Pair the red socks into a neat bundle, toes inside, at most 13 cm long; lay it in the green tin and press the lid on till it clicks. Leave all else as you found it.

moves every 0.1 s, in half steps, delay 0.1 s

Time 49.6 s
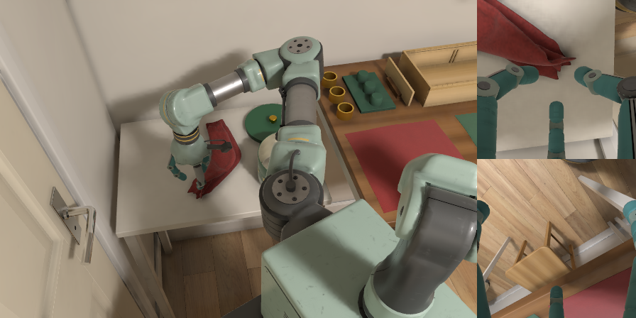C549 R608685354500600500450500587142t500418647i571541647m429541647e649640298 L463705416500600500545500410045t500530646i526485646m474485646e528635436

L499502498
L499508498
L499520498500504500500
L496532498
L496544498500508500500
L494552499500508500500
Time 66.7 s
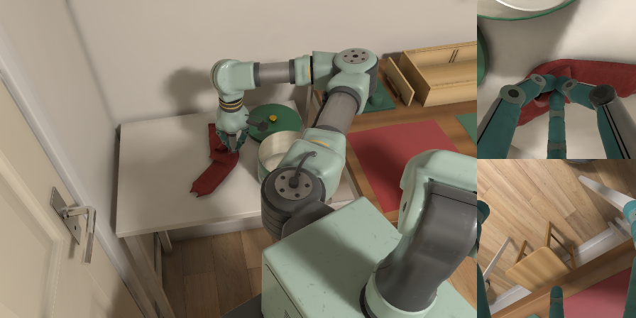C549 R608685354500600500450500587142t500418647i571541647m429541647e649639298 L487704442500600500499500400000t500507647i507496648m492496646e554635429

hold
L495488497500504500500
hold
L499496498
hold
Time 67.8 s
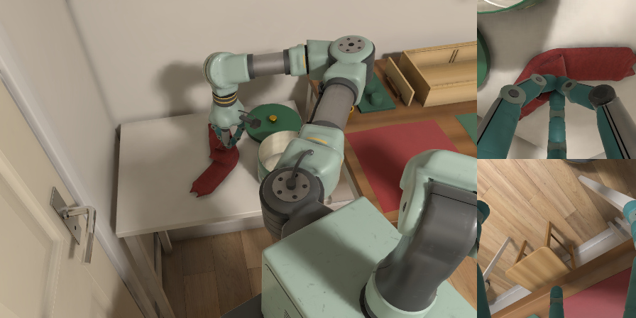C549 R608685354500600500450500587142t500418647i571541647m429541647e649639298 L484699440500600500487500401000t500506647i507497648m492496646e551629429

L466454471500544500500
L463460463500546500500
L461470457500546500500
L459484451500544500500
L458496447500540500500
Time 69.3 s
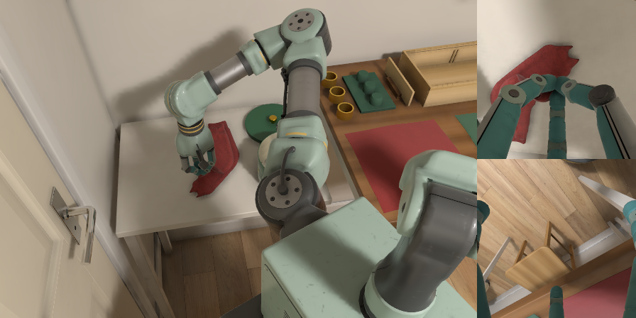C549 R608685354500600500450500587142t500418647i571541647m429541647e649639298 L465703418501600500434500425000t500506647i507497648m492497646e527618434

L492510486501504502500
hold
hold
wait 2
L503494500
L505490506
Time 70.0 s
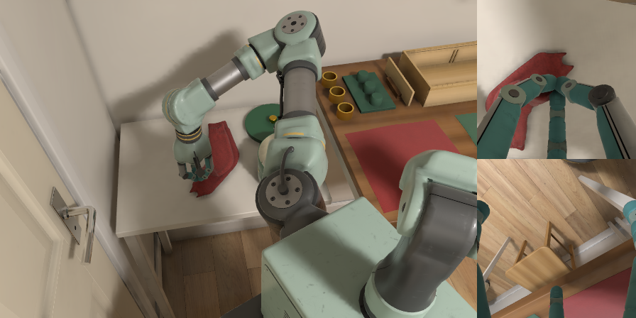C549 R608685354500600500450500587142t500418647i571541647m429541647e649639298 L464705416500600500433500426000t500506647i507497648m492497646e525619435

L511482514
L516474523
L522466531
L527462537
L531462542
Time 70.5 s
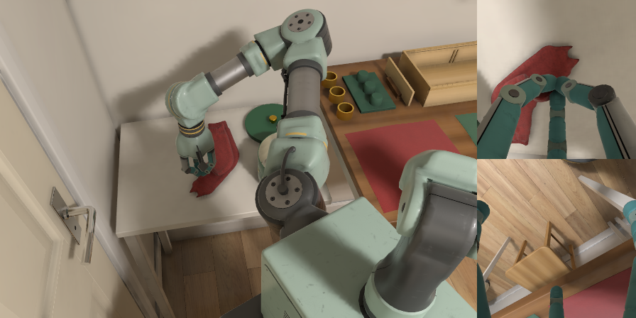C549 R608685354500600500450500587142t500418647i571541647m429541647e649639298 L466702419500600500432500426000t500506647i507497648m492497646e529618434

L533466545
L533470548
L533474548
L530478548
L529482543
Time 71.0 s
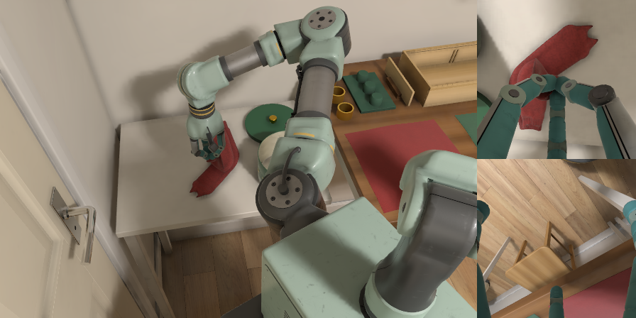C549 R608685354500600500450500587142t500418647i571541647m429541647e649639298 L473696429500600500433500426000t500506647i507497648m492497646e540615431

L522486534
L516490523
L508492514
L504496505
hold
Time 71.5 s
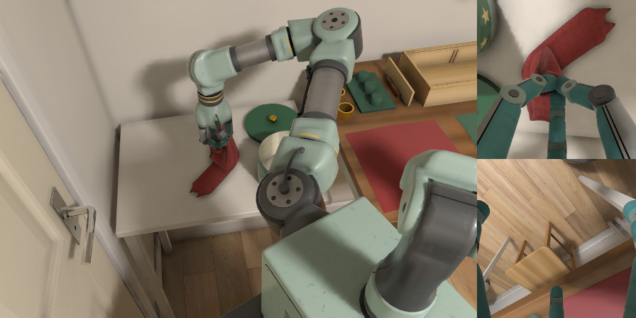C549 R608685354500600500450500587142t500418647i571541647m429541647e649639298 L477694435500600500433500426000t500506647i507497648m492497646e543616430

hold
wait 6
L500498503
L503500510
L509504524
L513506536
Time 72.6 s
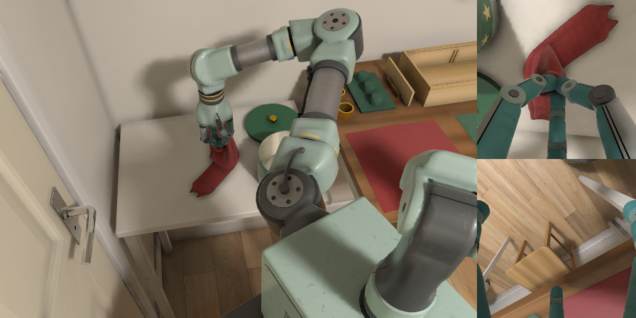C549 R608685354500600500450500587142t500418647i571541647m429541647e649639298 L477694437500600500433500426000t500506647i507497648m492497646e544616430

L516512546
L518518552
L518524552
L517530550
L516534546e508534504
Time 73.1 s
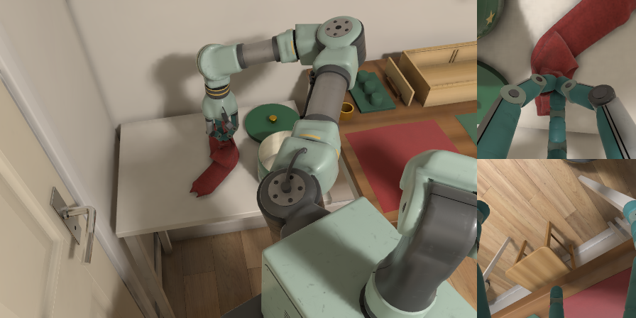C549 R608685354500600500450500587142t500418647i571541647m429541647e649639298 L481698447500600500433500426000t500506647i507497648m492497646e546622430

L514536543
L512538537
L509538534
L506538526500500500500
L505538522
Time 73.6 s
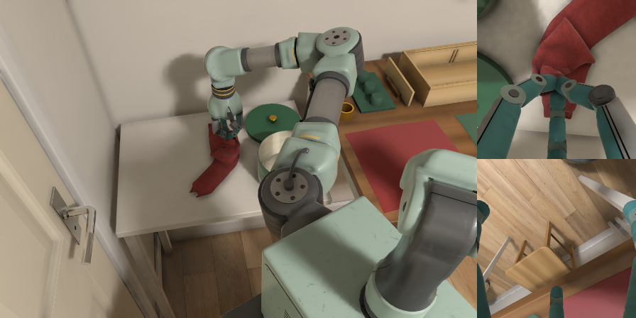C549 R608685354500600500450500587142t500418647i571541647m429541647e649639298 L483706454500600500432500426000t500506647i507497648m492497646e546628431

L504536517
L506532513
L503524510
L502516506
L500508503
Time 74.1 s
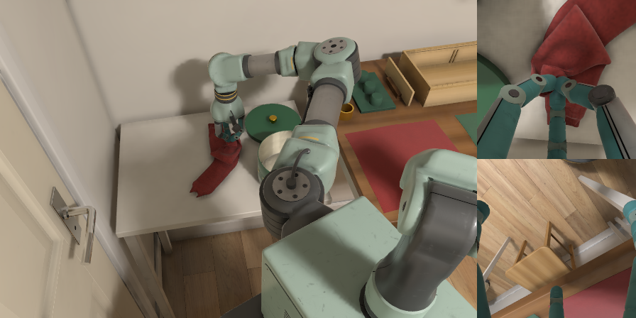C549 R608685354500600500450500587142t500418647i571541647m429541647e649639298 L484713458500600500432500426000t500506647i507497648m492497646e546634432

hold
hold
hold
L498498497
L493500498
L487502500
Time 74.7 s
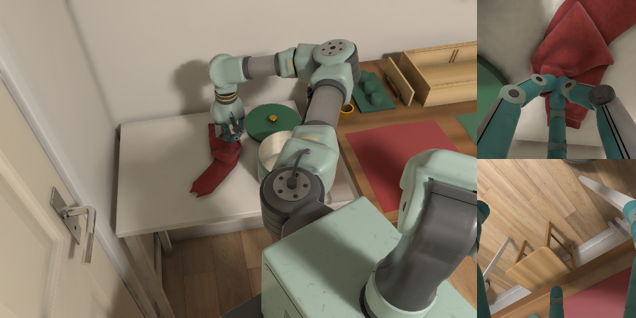C549 R608685354500600500450500587142t500418647i571541647m429541647e649639298 L484713458500600500432500426000t500506647i507497648m492497646e545634432

L483506501
L484510500
L487514500t500485491m518509489
L492512499t500494494i487507490m510504493
L496510498t500511499i505496497m494495499
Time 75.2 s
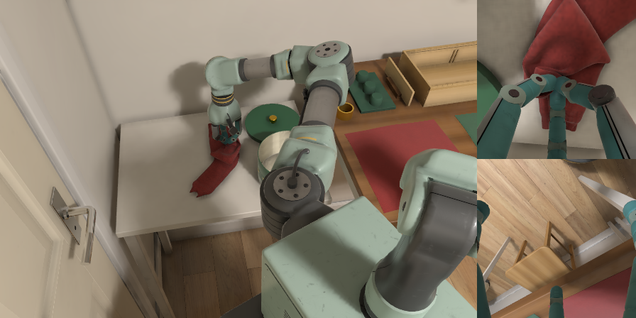C549 R608685354500600500450500587142t500418647i571541647m429541647e649639298 L481716458500600500432500426000t500506647i507497648m492497645e543636433

Lt500522500i517489499m484489501
Lt500523501i520487500m482487502
Li516490501
Lt500506500m494496501
Li502498500
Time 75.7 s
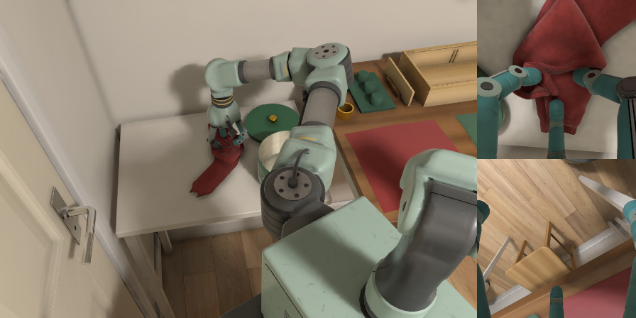C549 R608685354500600500450500587142t500418647i571541647m429541647e649639298 L481717458500600500432500426043t500530646i525485646m474485646e543637433

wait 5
L499494498
L499488498
L499480498
L499470496
L499462493500496500500
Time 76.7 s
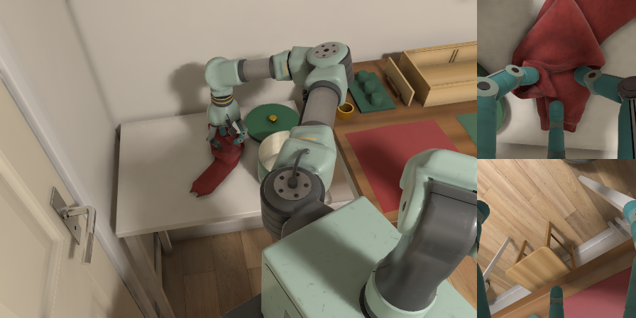C549 R608685354500600500450500587142t500418647i571541647m429541647e649639298 L481715458500600500432500426044t500530646i526485646m474485647e543636433

L498454488500492500500
L499446483500482500500
L498438476500472500500
L498432468500464500500
L497432464500460500500
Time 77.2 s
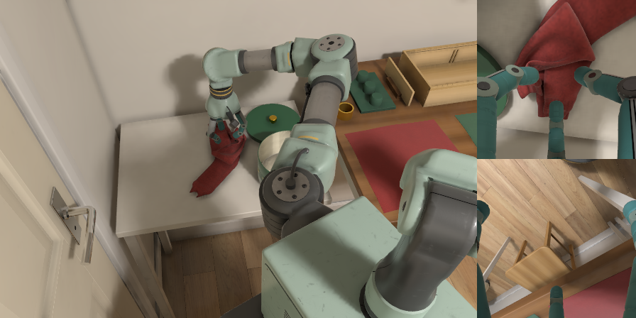C549 R608685354500600500450500587142t500418647i571541647m429541647e649639298 L481705456500600500442500419044t500530646i526485646m474485647e545630432

L495442468500464500500
L496456475500472500500
hold
L498486491
hold
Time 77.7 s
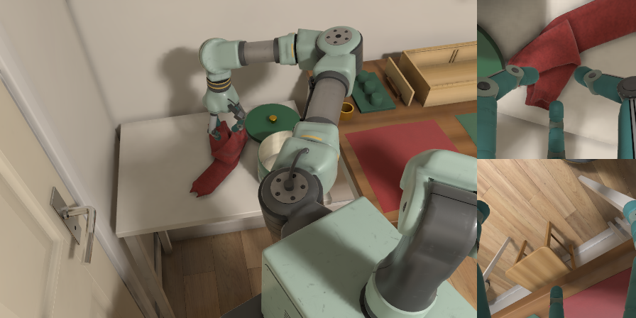C549 R608685354500600500450500587142t500418647i571541647m429541647e649639298 L480698451500600500457500410044t500530646i526485646m474485647e546626431

hold
hold
L503498500
L506502508
L515508519500502500500e509510498
L522514531e509512498
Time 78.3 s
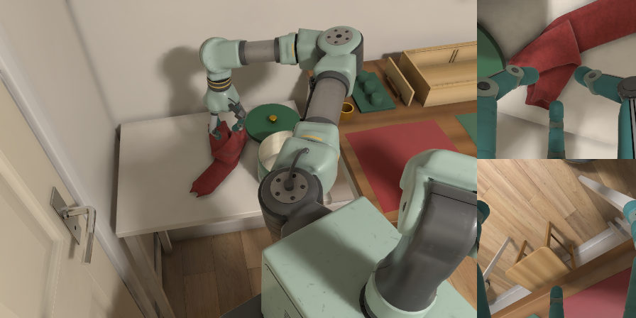C549 R608685354500600500450500587142t500418647i571541647m429541647e649639298 L481698452500600500457500410044t500530646i526485646m474485647e546626431

L531520542500504500500e513518497
L534524549502506499500e517528496
L536524551502506499500
L535522547502506499500
L526516536
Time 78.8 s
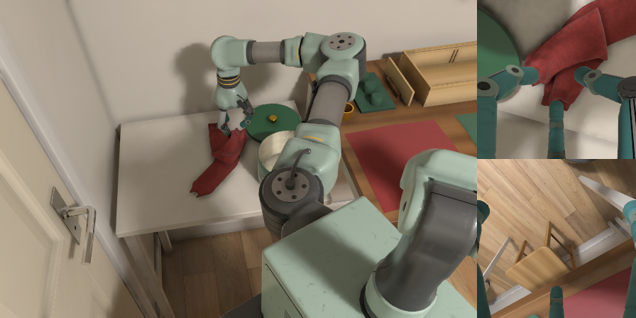C549 R608685354500600500450500587142t500418647i571541647m429541647e649639298 L487703462500600500454500411044t500530646i526485646m474485647e549631431

L519510523
L510504513500502500500
hold
hold
hold
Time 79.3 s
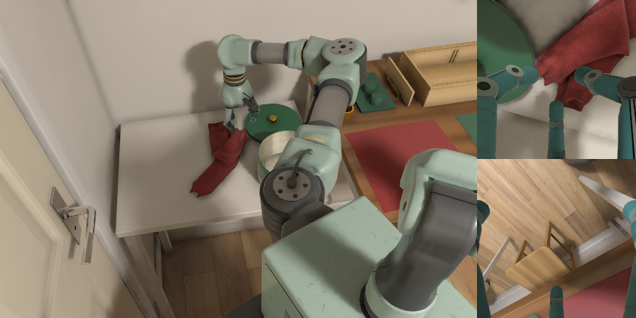C549 R608685354500600500450500587142t500418647i571541647m429541647e649639298 L490705465500600500453500412044t500530646i526485646m474485647e549633431

hold
L499496498500496500500t500496500i497502501m504503500
L499498498500490500500
L499500498500480500500t500496500i497503500
L498502501501470502500i496503499m504502499
L498502501501460502500t500493498i491506496m510505496
L500502503500454500500t500498500i497501499m503501499
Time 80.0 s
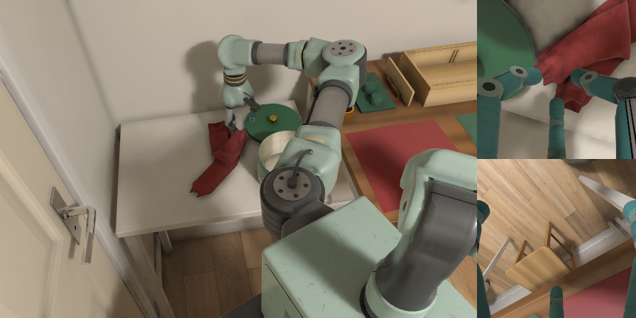C549 R608685354500600500450500587142t500418647i571541647m429541647e649639298 L490705465500600499460500408035t500526646i522487646m478488647e549634431

L501502502502450499500t500501501i502499501m498499501
L500504503502450499500t500503501m495497502
L500504503500448500500
L500504503500448500500
L500504503500448500500
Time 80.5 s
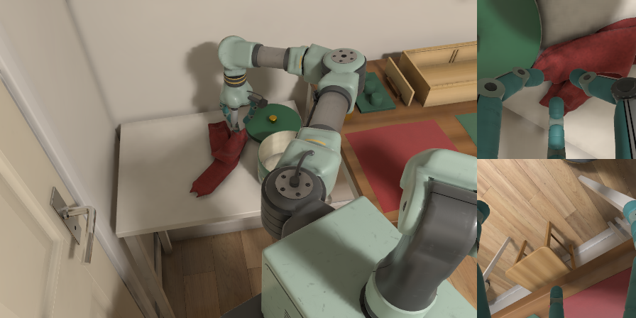C549 R608685354500600500450500587142t500418647i571541647m429541647e649639298 L490706466500600500491500400033t500525646i521488646m479488646e550639430

L501504502500448500500
L501504502500450500500
L501504502500450500500e497526500
L500504503500450500500
L500504503500448500500
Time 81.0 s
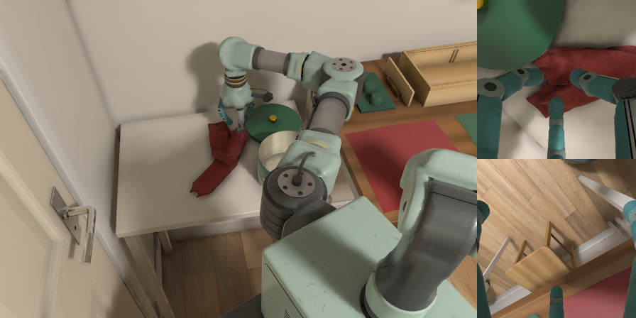C549 R608685354500600500450500587142t500418647i571541647m429541647e649639298 L490708467500600499528499404034t500525646i522488647m479488646e549645430

L500504503500448500500
L500504503502448499500
L500506503503450500500
L500504503501450502500
L501504502500452500500
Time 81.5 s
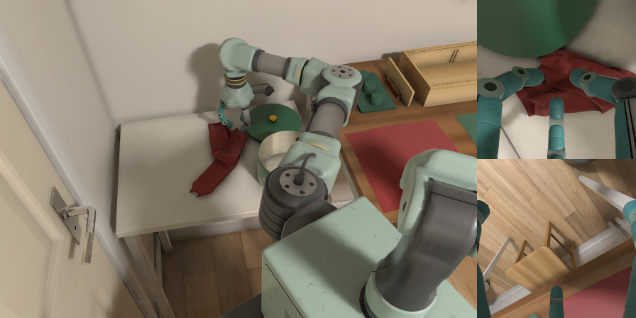C549 R608685354500600500450500587142t500418647i571541647m429541647e649639298 L490709468500600500558500419034t500525646i522488647m479488646e549651430

L501502502500456500500
L500502500500464500500
L500500500500474500500
L499500498
hold
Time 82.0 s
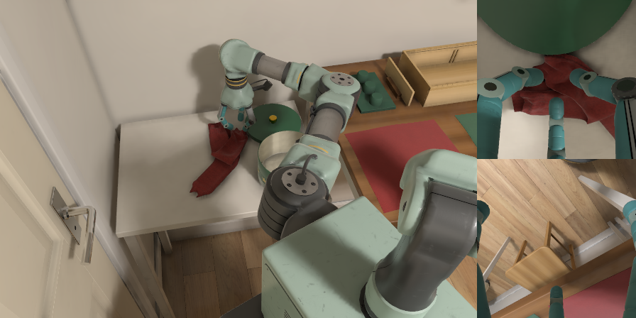C549 R608685354500600500450500587142t500418647i571541647m429541647e649639298 L491710469500600500577500436034t500525646i522488647m479488646e548654430

hold
hold
L500500497
L500502497e502502499
L500510497e499510498
L498518497e502512496
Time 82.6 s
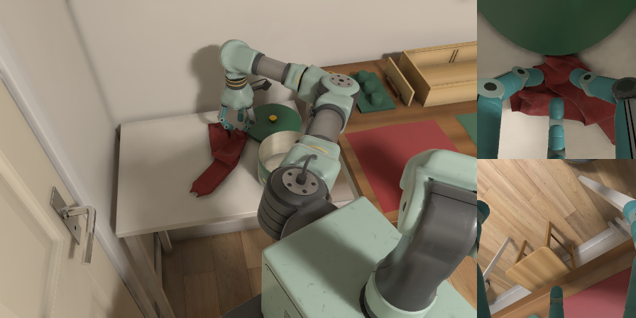C549 R608685354500600500450500587142t500418647i571541647m429541647e649639298 L491711469500600500578500437034t500525646i522488647m479488646e548655430

L498526497
L498532497
L498532497
L499530496
L500522497
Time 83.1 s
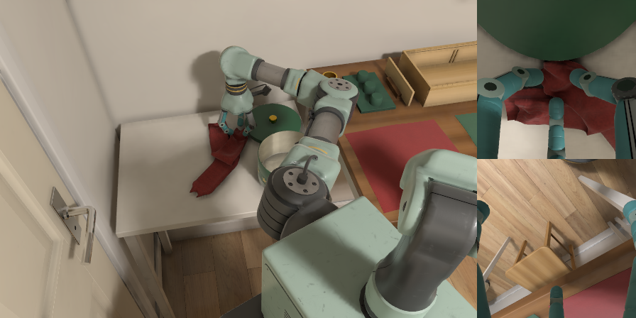C549 R608685354500600500450500587142t500418647i571541647m429541647e649639298 L490717469500600499578500437034t500525646i522488647m479488646e547659429

L500516497
hold
hold
hold
Lt500496500i496502500m502501501
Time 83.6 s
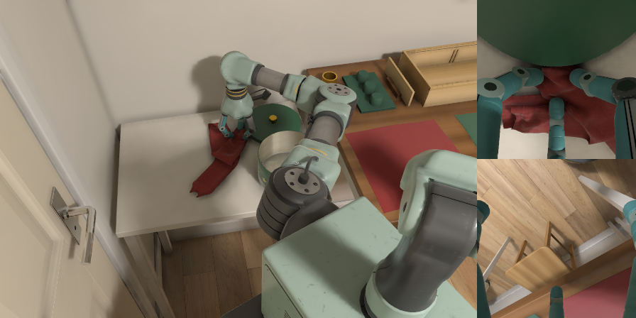C549 R608685354500600500450500587142t500418647i571541647m429541647e649639298 L490719469500600500578500437033t500525646i522488647m479488646e547660428

Lm503502501
Lt500496500i496502500
Lt500495500i496502500m504502500
Li496502500m504502500
Lt500495500i496502500m504502500
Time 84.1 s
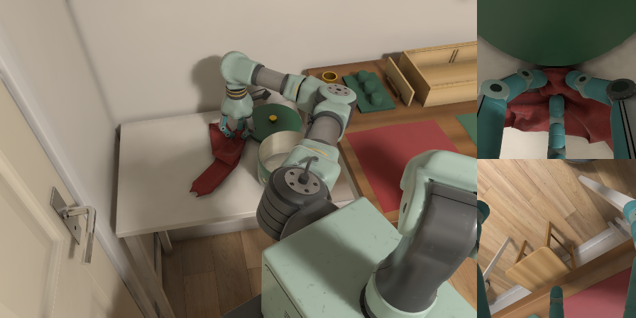C549 R608685354500600500450500587142t500418647i571541647m429541647e649639298 L490719469500600499578500437023t500519646i517490647m483490646e547660428

L500500497t500495500i495503500
Lt500495500i495503500m503501501
Lt500495500i495503500m503501501
Lt500495500i495503500m503501501
Lt500495500i495503500m503502501
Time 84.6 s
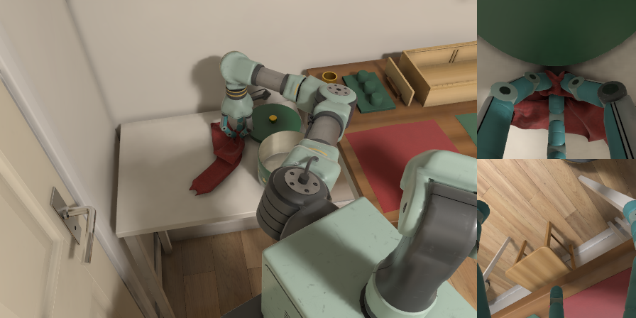C549 R608685354500600500450500587142t500418647i571541647m429541647e649639298 L490719469500600499578500437010t500512647i511494647m487493646e547660428

Lt500495500i494503500m504502501
Lt500494500i494504499m504502500
Lt500493499i493504498m500500499
Lt500496498i495504497m503502499
Lt500490495i487508493m511506495
Lt500485491i480513487m518510490
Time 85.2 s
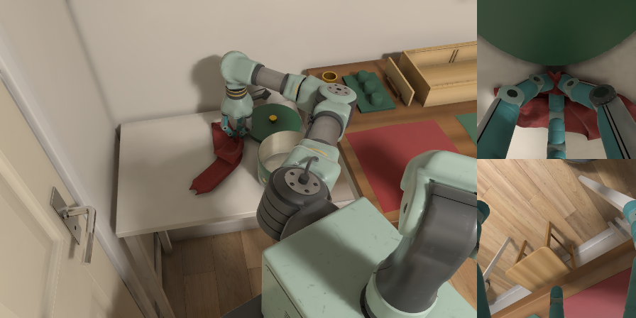C549 R608685354500600500450500587142t500418647i571541647m429541647e649639298 L490719469500600500578500437005t500509648i508494649m489494647e547660429

Lt500481489i476515483m521512486
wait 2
L498502497m520511487
L496502495
L493502495
L493502495
L492502493
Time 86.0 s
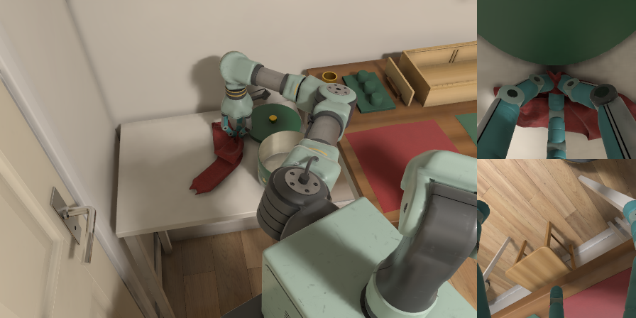C549 R608685354500600500450500587142t500418647i571541647m429541647e649639298 L490719469500600500578500437003t500509648i508494648m491495646e547660429

L492502493
L492502493
L493502495
hold
hold
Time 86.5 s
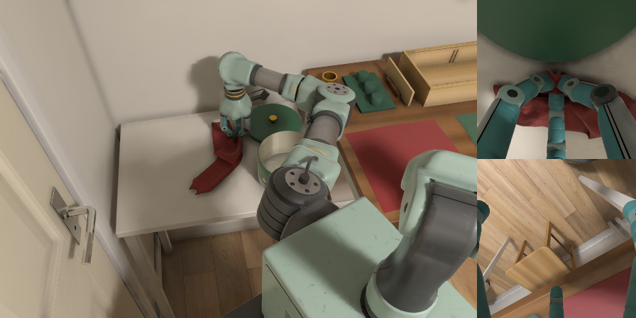C549 R608685354500600500450500587142t500418647i571541647m429541647e649639298 L489719468500600500578500437003t500509648i508494648m491495646e546660429

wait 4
L496496495
L495490494
L493478491
L493466488
L492450483502498499500
L491440479
L487432474500494500500
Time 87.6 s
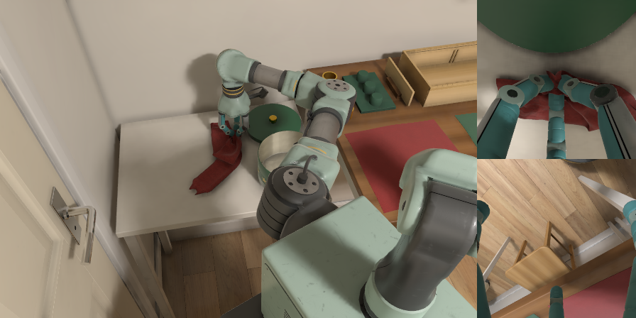C549 R608685354500600500450500586142t500418647i571541647m429541647e649639298 L488715467500600500578500437003t500509648i508494648m491495646e547657429

L483428470500494500500
L481426464500490500500
L480424459500490500500
L480426459500488500500
L482432461500490500500
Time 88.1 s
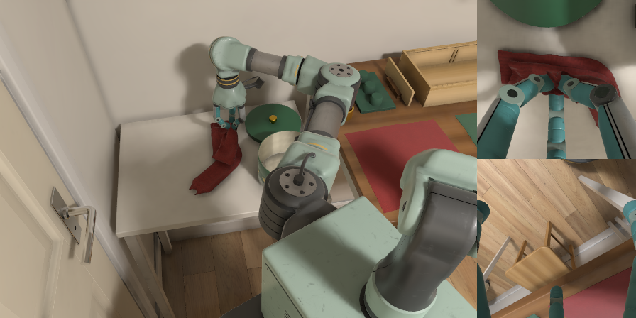C549 R608685354500600500450500587142t500418647i571541647m429541647e649639298 L485701461500600500581500441003t500508648i508494648m491495646e548645431

L485444468500492500500
L488460476500494500500
L493476485
hold
hold
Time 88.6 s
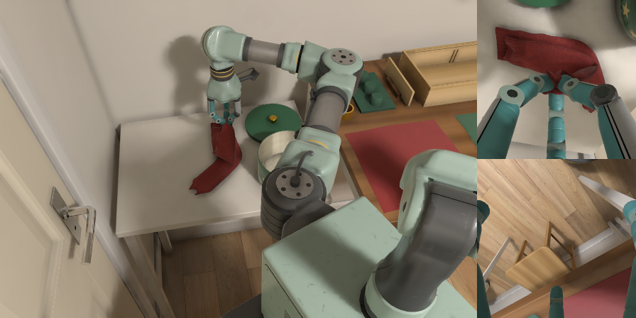C549 R608685354500600500450500587142t500418647i571541647m429541647e649639298 L483693457500600500584500445003t500508648i508494648m491495646e547639431

hold
hold
L499490498
L498480501
L498464504500502500500
L498448507500504500500
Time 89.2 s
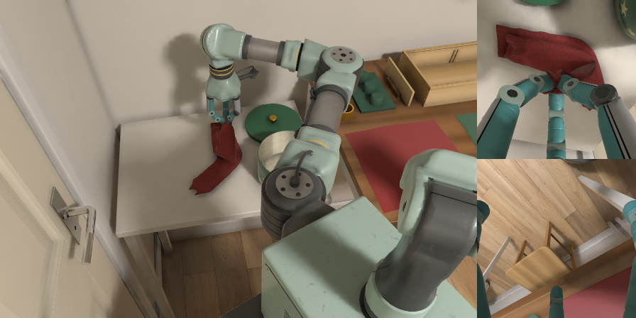C549 R608685354500600500450500587142t500418647i571541647m429541647e649639298 L482691457500600500584500445003t500508648i508494648m491495646e547637431

L498434507
L497424510500506500500e492440499
L497420510e490434497
L500420513500506500500
L502422516
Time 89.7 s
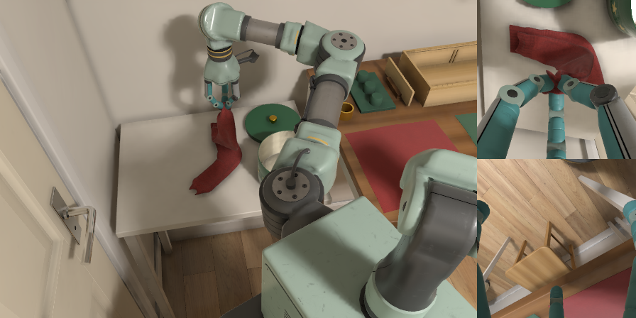C549 R608685354500600500450500587142t500418647i571541647m429541647e649639298 L482678459500600500582500443003t500508648i508494648m491495646e546626431

L507428522500504500500
L512434528500504500500
L516438533500506500500
L519442536
L519444536500504500500
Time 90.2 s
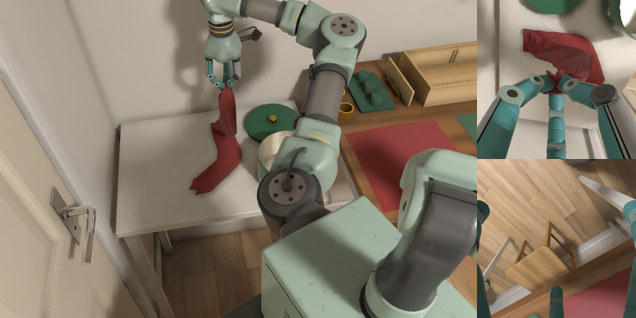C549 R608685354500600500450500587142t500418647i571541647m429541647e649639298 L484667464500600500580500440003t500508648i508494648m491495646e544619430

L520446538500504500500
L520446535
L519450533502504499500
L518454532
L514458527
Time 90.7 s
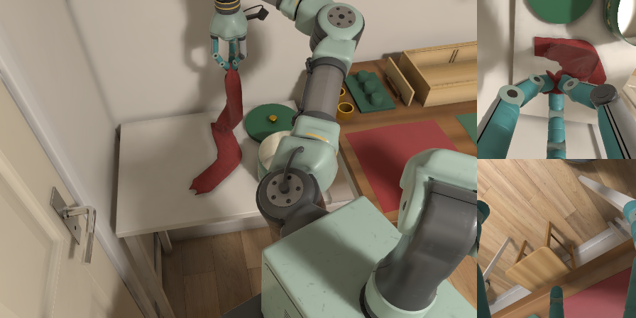C549 R608685354500600500450500587142t500418647i571541647m429541647e649639298 L488656472500600500579500438003t500508648i508494648m491495646e542612429

L512464524
L508468519
L505470516
L504472515
L504474512
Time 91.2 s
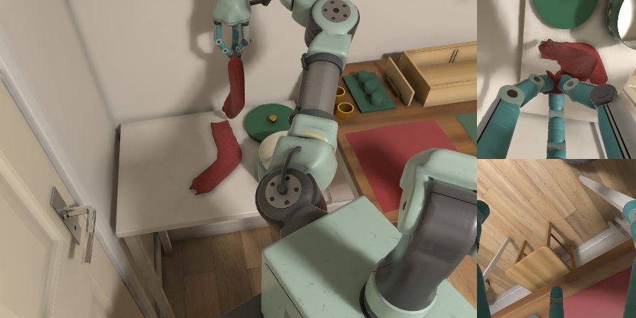C549 R608685354500600500450500587142t500418647i571541647m429541647e649639298 L490650477500600500578500438003t500508648i508494648m491495646e539609429

L503480510
L502484506
hold
hold
hold
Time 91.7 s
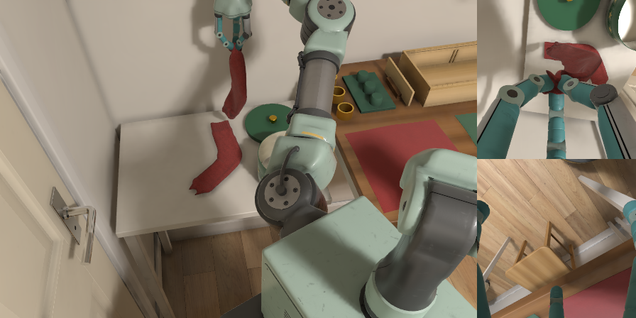C549 R608685354500600500450500587142t500418647i571541647m429541647e649639298 L491648478500600500578500438003t500508648i508494648m491495646e537608429

L500496497
hold
hold
hold
hold
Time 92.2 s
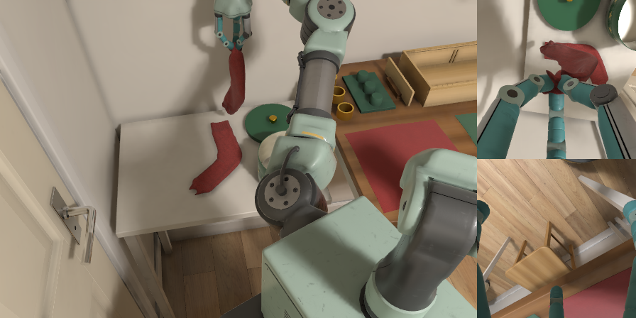C549 R608685354500600500450500587142t500418647i571541647m429541647e649639298 L491648478500600500578500438003t500508648i508494648m491495646e537607429

hold
hold
hold
hold
hold
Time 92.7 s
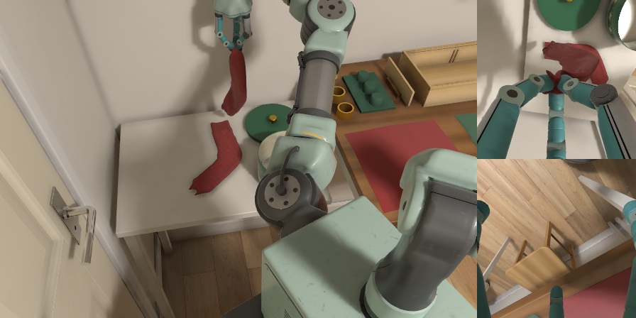C549 R608685354500600500450500587142t500418647i571541647m429541647e649639298 L491648478500600500578500438003t500508648i508494648m491495646e537607429

hold
hold
hold
hold
hold
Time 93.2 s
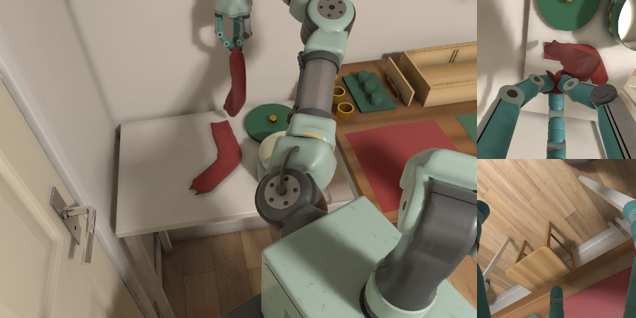C549 R608685354500600500450500587142t500418647i571541647m429541647e649639298 L491648478500600500578500438003t500508648i508494648m491495646e537607429

hold
hold
hold
hold
hold
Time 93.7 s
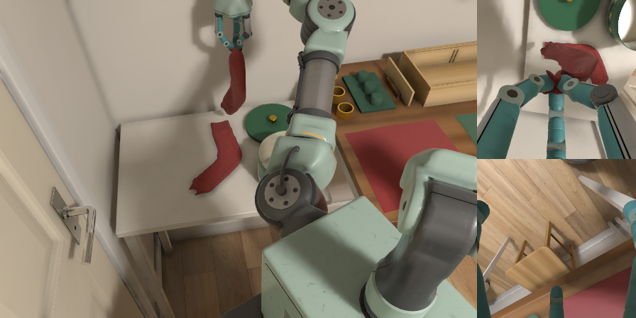C549 R608685354500600500450500587142t500418647i571541647m429541647e649639298 L491648478500600500578500438003t500508648i508494648m491495646e537607429

hold
L499496498500498500500
L497496500500492500500
L496498501500488500500
L495498504500484500500
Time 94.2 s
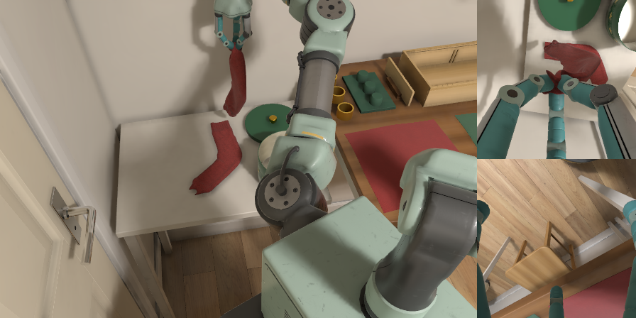C549 R608685354500600500450500587142t500418647i571541647m429541647e649639298 L491648479500600500580500439003t500508648i508494648m491495646e537608429

L494498505500482500500
L494498505500480500500
L494498505500478500500
L494498505500478500500
L494498505501478502500
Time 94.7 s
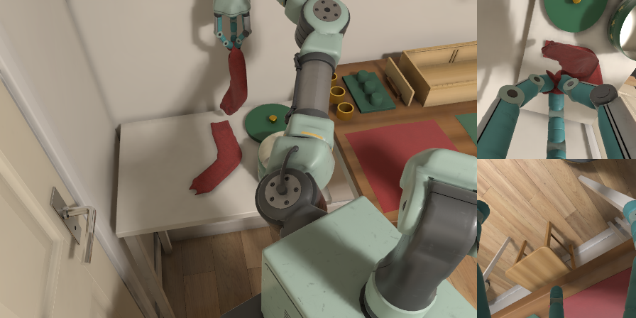C549 R608685354500600500450500587142t500418647i571541647m429541647e649639298 L490648480500600500587500451003t500508648i508494648m491495646e534610431

L494498505501480502500
L494500505500480500500
L494498505500480500500
L494498505502480499500e485504504
L494498505502478499500e487504503
